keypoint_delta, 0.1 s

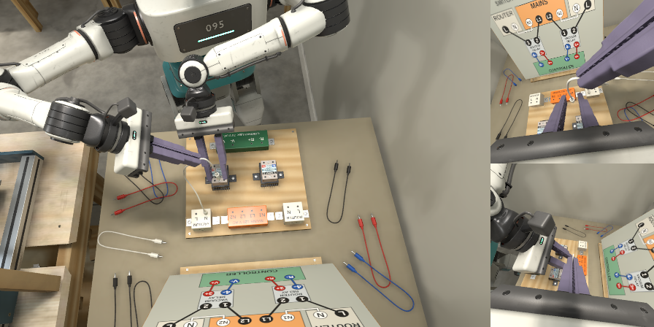R -128 633 290, 71 71 5, 7 0 -100, 2. L -86 730 293, 13 79 -60, -99 11 -7, 28. Base. Camera 930, -2 91 40, 100 2 0

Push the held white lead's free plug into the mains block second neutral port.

R500500500500500496500500505 L501500496499500500499500500 B500500500
